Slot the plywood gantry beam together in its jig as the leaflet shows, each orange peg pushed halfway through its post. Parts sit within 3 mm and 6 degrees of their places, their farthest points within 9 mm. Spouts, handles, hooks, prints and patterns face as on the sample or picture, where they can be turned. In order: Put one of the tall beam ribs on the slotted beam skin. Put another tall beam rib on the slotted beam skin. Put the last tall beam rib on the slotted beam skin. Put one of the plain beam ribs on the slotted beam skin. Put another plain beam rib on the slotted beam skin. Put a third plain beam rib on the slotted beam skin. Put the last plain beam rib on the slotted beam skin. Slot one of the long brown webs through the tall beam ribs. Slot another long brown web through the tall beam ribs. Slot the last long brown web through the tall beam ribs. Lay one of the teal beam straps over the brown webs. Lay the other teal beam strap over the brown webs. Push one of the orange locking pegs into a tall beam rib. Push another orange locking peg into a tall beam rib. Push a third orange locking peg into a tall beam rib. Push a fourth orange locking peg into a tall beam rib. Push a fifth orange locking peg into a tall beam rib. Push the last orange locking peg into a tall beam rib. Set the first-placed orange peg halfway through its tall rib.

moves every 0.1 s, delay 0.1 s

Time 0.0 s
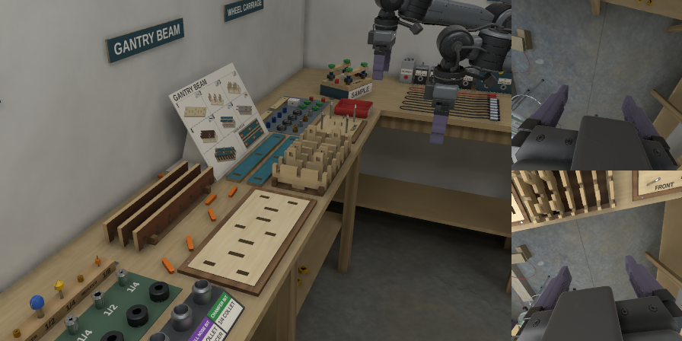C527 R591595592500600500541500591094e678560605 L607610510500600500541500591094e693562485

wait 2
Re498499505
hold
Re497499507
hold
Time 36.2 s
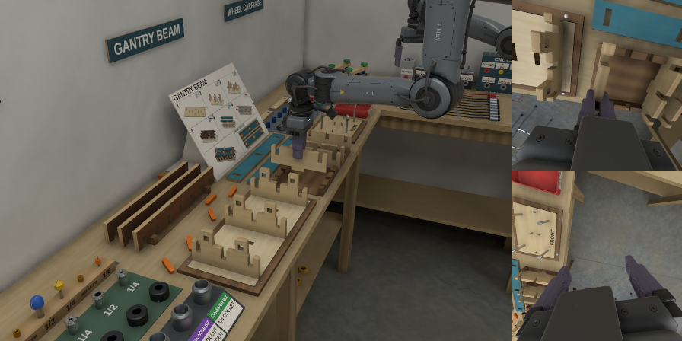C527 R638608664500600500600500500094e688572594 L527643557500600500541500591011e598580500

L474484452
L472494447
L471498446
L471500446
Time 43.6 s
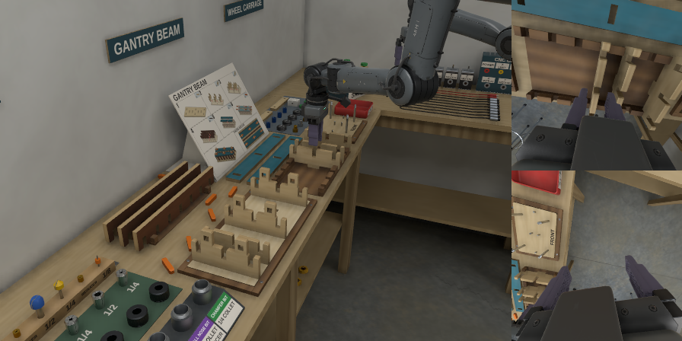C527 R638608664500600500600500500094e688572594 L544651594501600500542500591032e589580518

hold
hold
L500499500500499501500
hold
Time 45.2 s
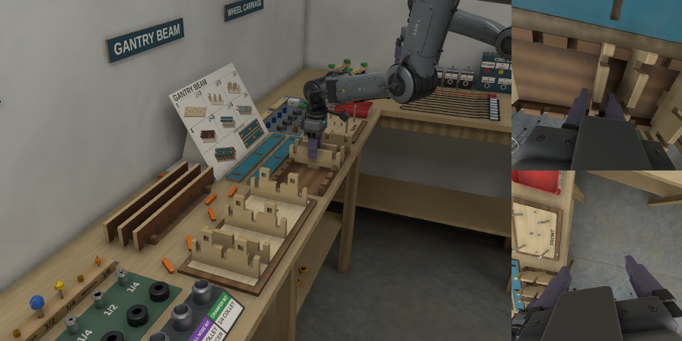C527 R638608664500600500600500500094e688572594 L544662594500600500541500591032e589579521

L501500499500500499468
hold
hold
L499500500
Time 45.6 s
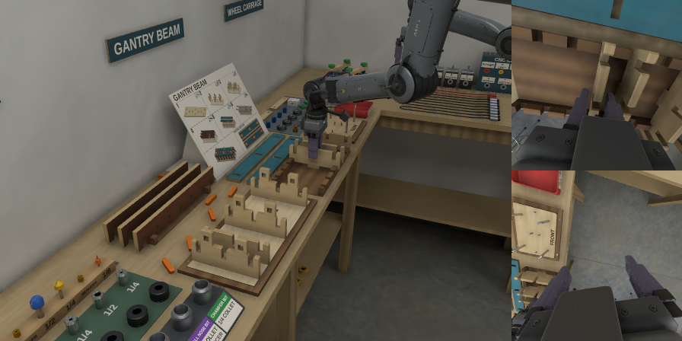C527 R638608664500600500600500500094e688572594 L545662594501600500541500591023e590579522

hold
hold
L500500500
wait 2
L500492500
L499481499
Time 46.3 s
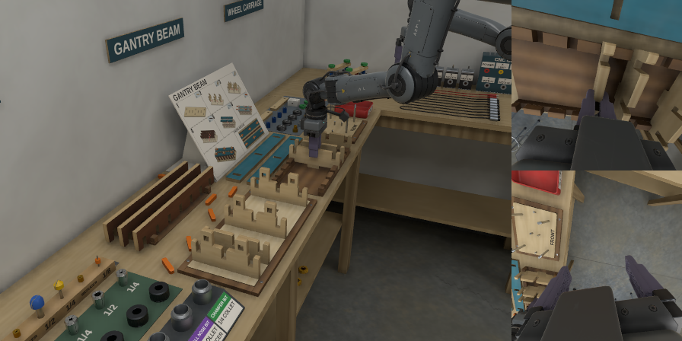C527 R638608664500600500600500500094e688572594 L544662594501600500541500591011e590579522

L497465496
L494453490
L488452477
L481458464
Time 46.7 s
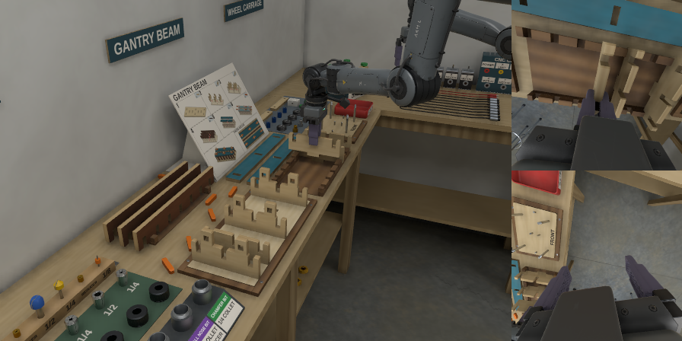C527 R638608664500600500600500500094e688572594 L542645590501600500541499591011e589580513

L475471453
L472484446
L471494443
L470499443
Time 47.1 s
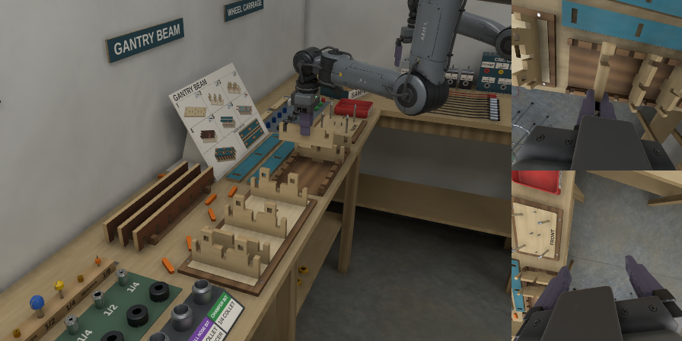C527 R638608664500600500600500500094e688572594 L533635573501600500542499591011e591581504

L470501444
L470501444500500501500
L470500443
L470500443
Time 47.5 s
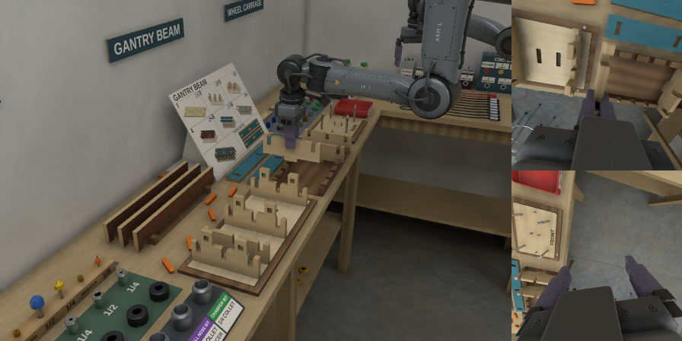C527 R638608664500600500600500500094e688572594 L520635548501600501542499591011e597580500

L469500444
R500500500 L470500444
L469500443
L469501444
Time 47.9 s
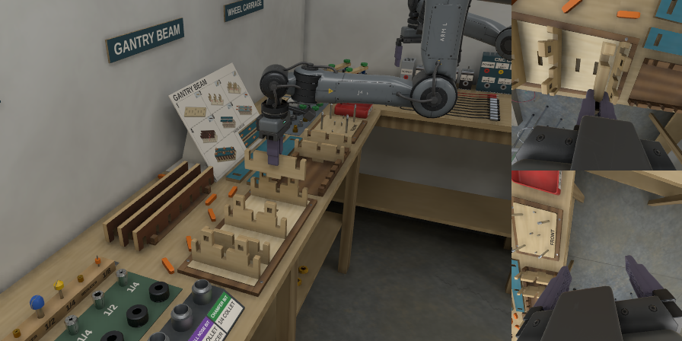C527 R638608664500600500600500500094e688572594 L507635522501600501542499591011e595581503

L471504447
L473508450
L478518459
L483527469
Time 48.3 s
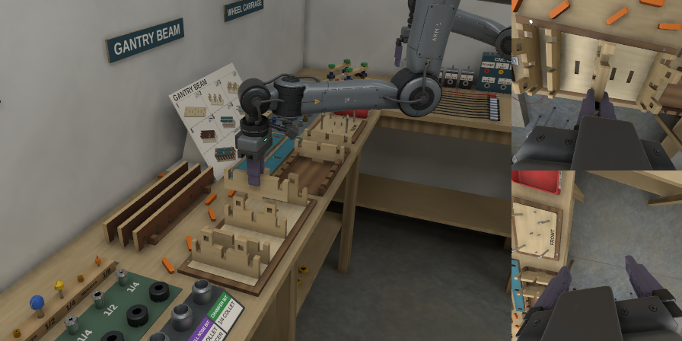C527 R638608664500600500600500500094e688572594 L495637499501600501542499591011e585580505

L489536480
L494539489
L497532496
L499521499
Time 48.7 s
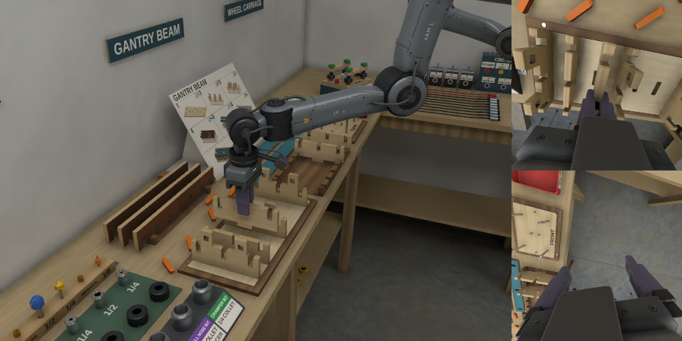C527 R638608664500600500600500500094e688572594 L489653488501600501541499591011e576579503

L499511500
L500505501
hold
hold
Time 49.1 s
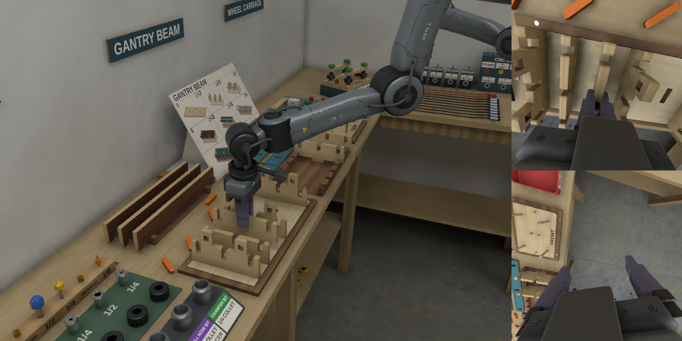C527 R638608664500600500600500500094e688572594 L489657488500600500541500591011e575579503

hold
L501503500499500500500
L502507499
L502509499
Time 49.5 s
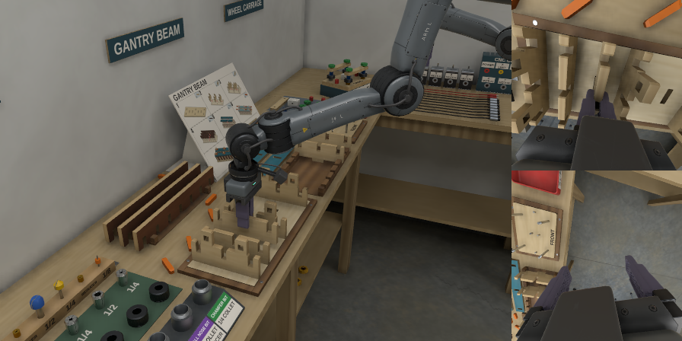C527 R638608664500600500600500500094e688572594 L489658488500600500542500591011e575579503

L501510499
L500510500500500501500
L501511500
L501509500
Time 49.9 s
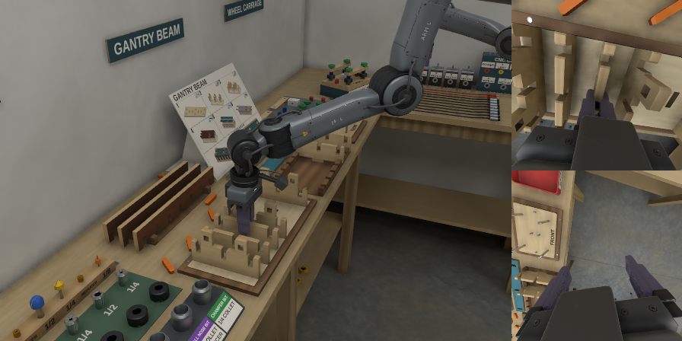C527 R638608664500600500600500500094e688572594 L490662488500600500542501591011e575579503

hold
L501503500
L501500500500500500500
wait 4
L501500500500500499521
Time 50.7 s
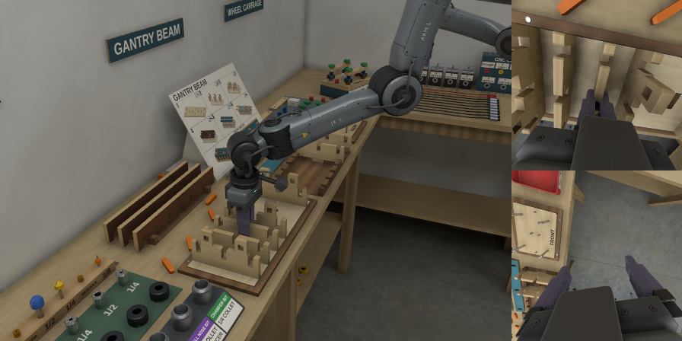C527 R638608664500600500600500500094e688572594 L490663488500600499542501591011e574579503

hold
L501500500500500500500
L500500500
hold
hold
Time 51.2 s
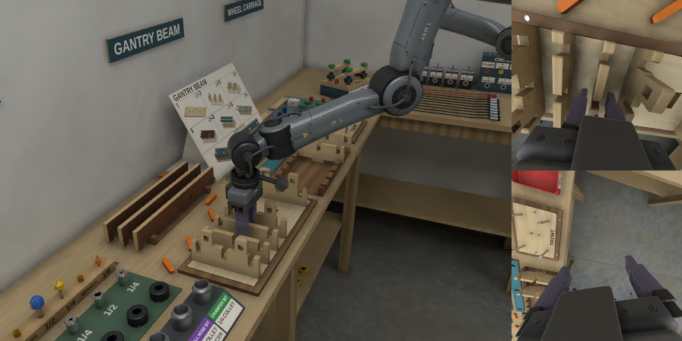C527 R638608664500600500600500500094e688572594 L490663488500600499542500591032e575579503

hold
hold
L500492500
L500483501
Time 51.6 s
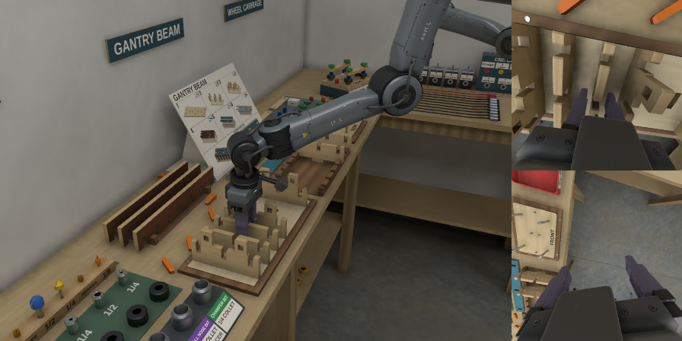C527 R638608664500600500600500500094e688572594 L490662488500600499542500591032e574579503

L503470505
L507462513
L515469529
L523482545
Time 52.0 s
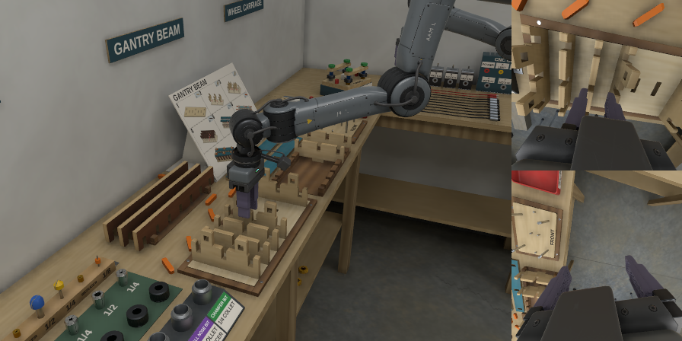C527 R638608664500600500600500500094e688572594 L492649492500600499541501591032e580580503

L528493553
L528497554
L527498553
L528499554
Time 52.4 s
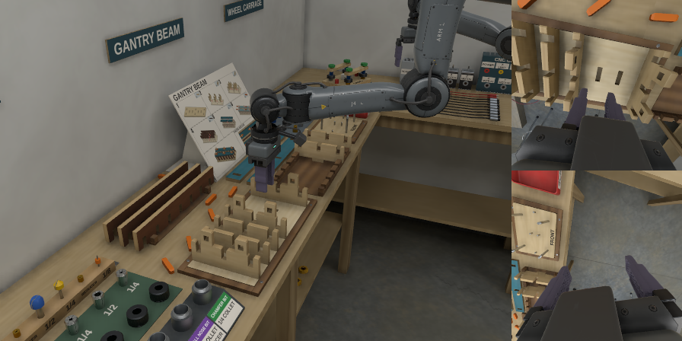C527 R638608664500600500600500500094e688572594 L503645515500600499542501591032e592581504

L528499554
L528499554
L527498553
L527498553
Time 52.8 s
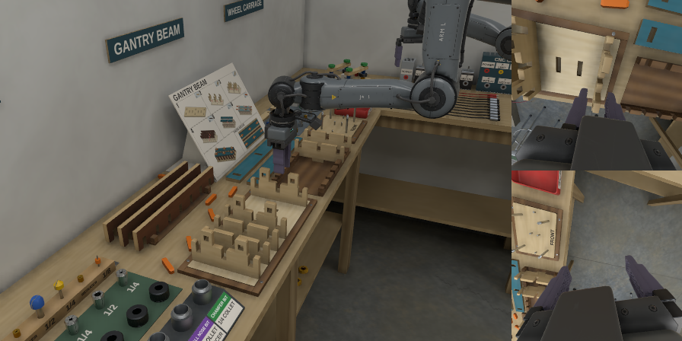C527 R638608664500600500600500500094e688572594 L516645539500600499542501591032e597580502

L527499553
L527499553
L528498554
L527498554
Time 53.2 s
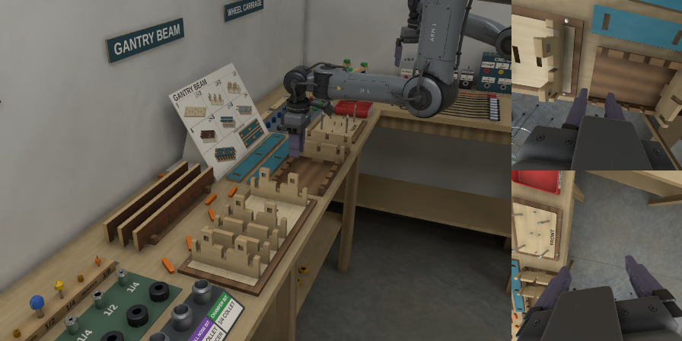C527 R638608664500600500600500500094e688572594 L529644565500600499541501591032e593581503

L527498553
L527498553
L528498553501500500500
L527499552
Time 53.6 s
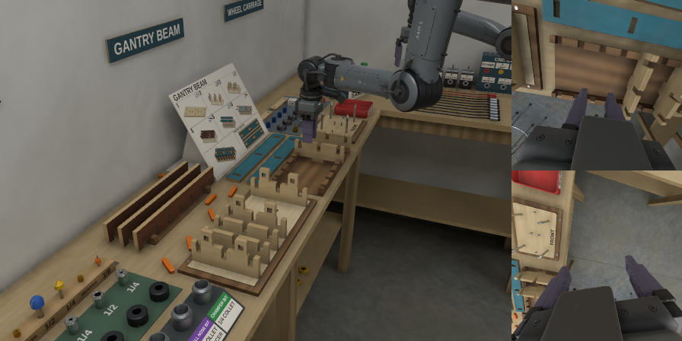C527 R638608664500600500600500500094e688572594 L540643586500600499541501591032e588580510

L524507547
L519515538
L512517522
L505515508
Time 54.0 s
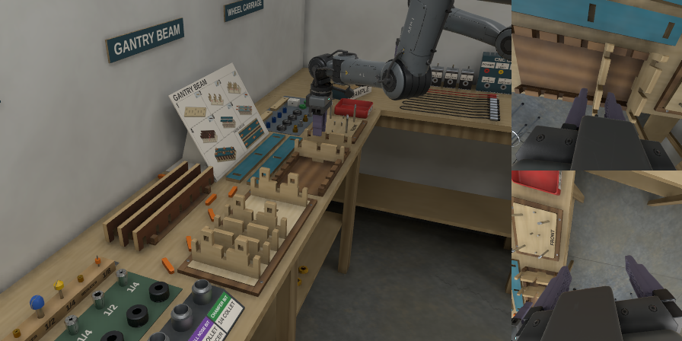C527 R638608664500600500600500500094e688572594 L549648604500600500541501591032e587578524

L500509500
L500504499
hold
hold
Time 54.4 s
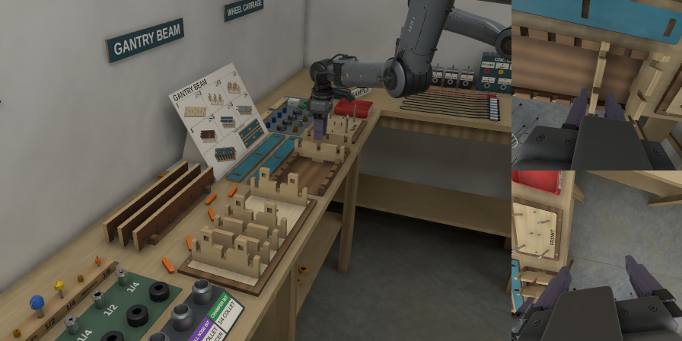C527 R638608664500600500600500500094e688572594 L550651605500600500541500591032e588578527

hold
L500505500
L500511500
L499518500
L499523500
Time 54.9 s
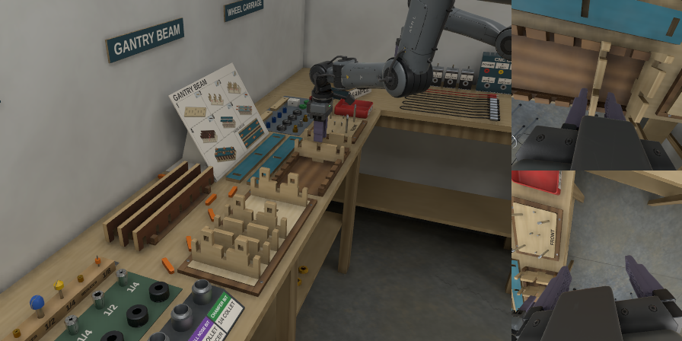C527 R638608664500600500600500500094e688572594 L550654605500600500541500591032e589577529

L499520500
L500514501
hold
L500502500
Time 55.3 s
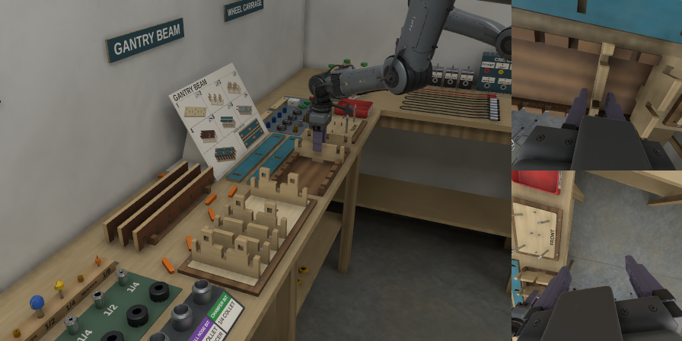C527 R638608664500600500600500500094e688572594 L550662605500600500541500591032e589576531

hold
L500500500500500500468
hold
hold
hold
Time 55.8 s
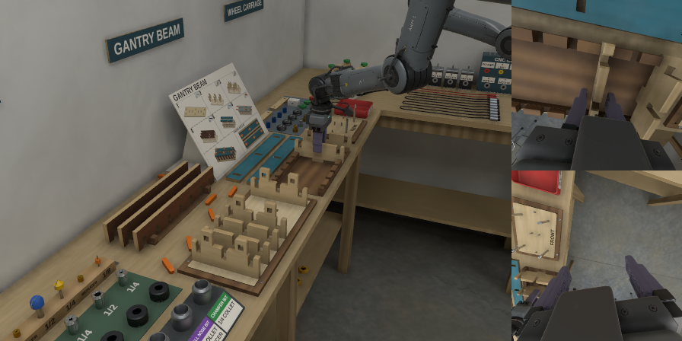C527 R638608664500600500600500500094e688572594 L550662605500600500541500591025e589576531

hold
hold
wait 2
L500492500
L499481498
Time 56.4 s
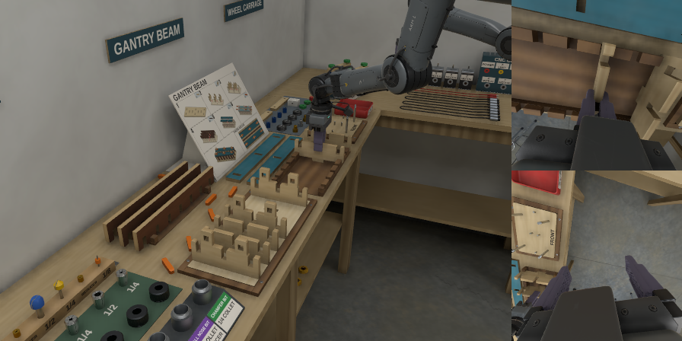C527 R638608664500600500600500500094e688572594 L550662605500600500541500591011e589577531

L495467492
L491459483
L483465468
L476477454
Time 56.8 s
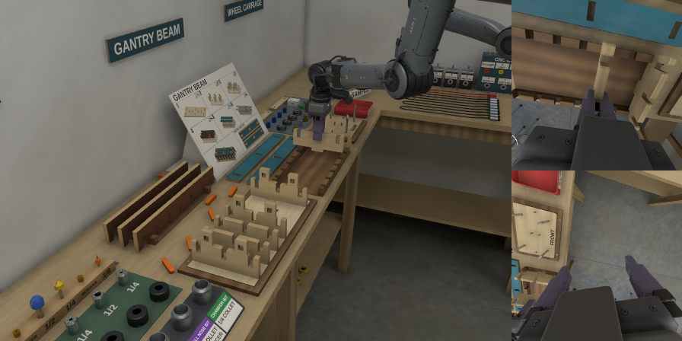C527 R638608664500600500600500500094e688572594 L547649602500600500541500591011e588578524

L472486446
L470489445
L470490445
L471490445
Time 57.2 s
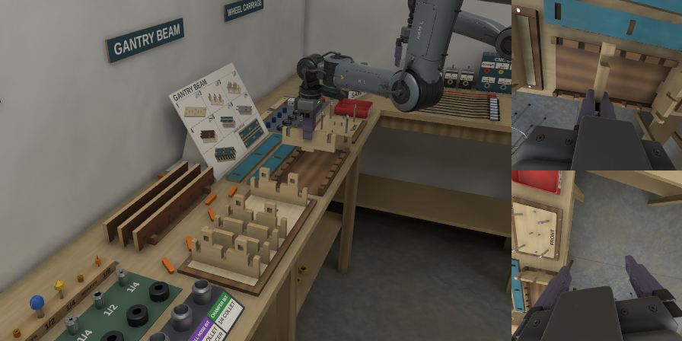C527 R638608664500600500600500500094e688572594 L534641577500600500541500591011e590581505

L471490445
L470490445
L470490445
L471490446
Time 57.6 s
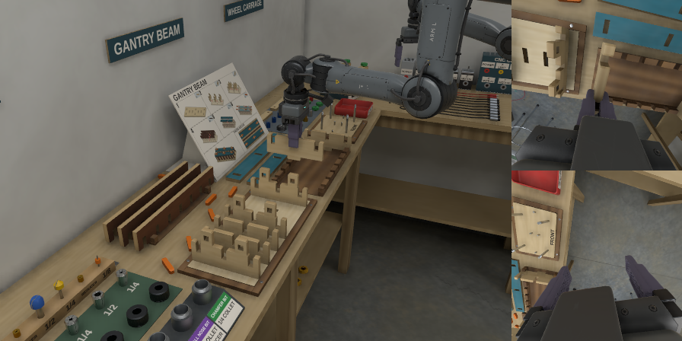C527 R638608664500600500600500500094e688572594 L521636552500600500542500591011e595580500

L471491446
L471493446
L473501450
L476511457
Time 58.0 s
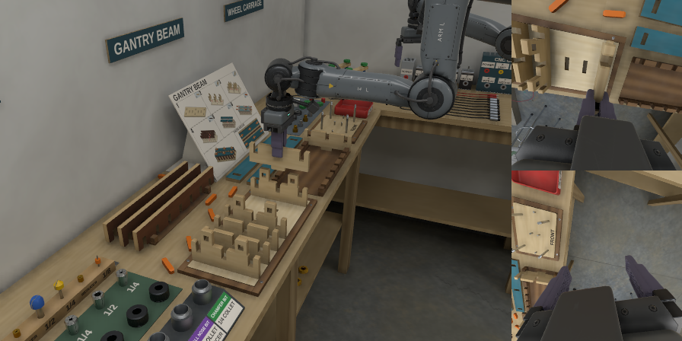C527 R638608664500600500600500500094e688572594 L510633531500600500542500591011e595580501

L481524467
L486533476
L492539485
L495541492
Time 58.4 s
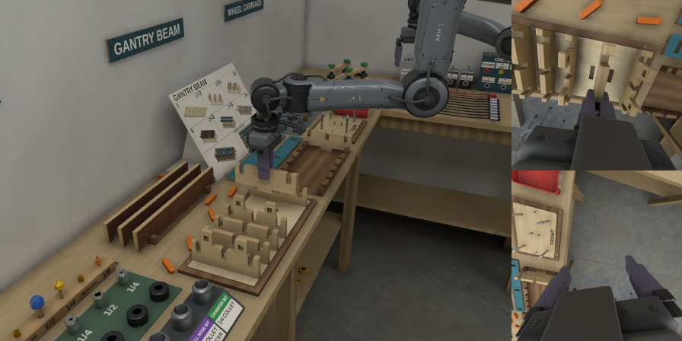C527 R638608664500600500600500500094e688572594 L502642515500600500541500591011e591581505

L498533498
L500521501
L500510501
L500504500
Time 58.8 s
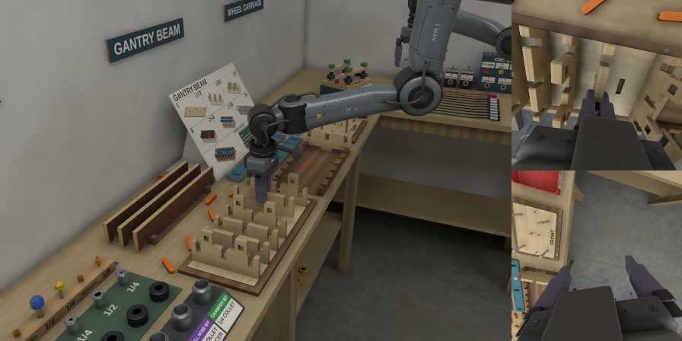C527 R638608664500600500600500500094e688572594 L501657513500600500541500591011e588581508

hold
hold
hold
L500503500
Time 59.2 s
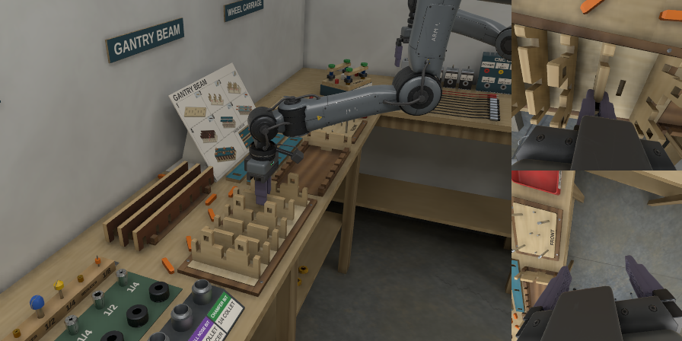C527 R638608664500600500600500500094e688572594 L501657513500600500541500591011e588581508

L500508500500500499500
L500509501
L500509500500500500500
L500510500500500501500
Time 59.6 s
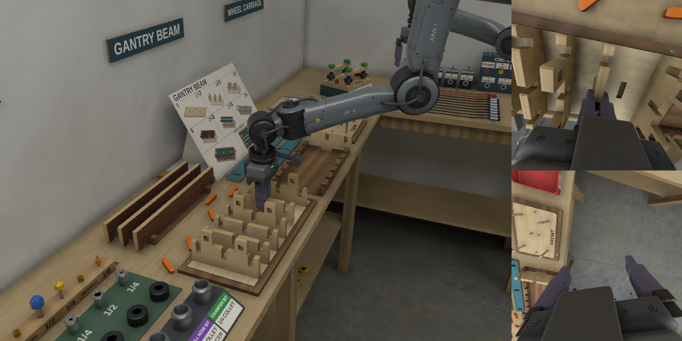C527 R638608664500600500600500500094e688572594 L501660513501600500541500591011e587580508

L501511500
L501508501500500501500
hold
L501503501
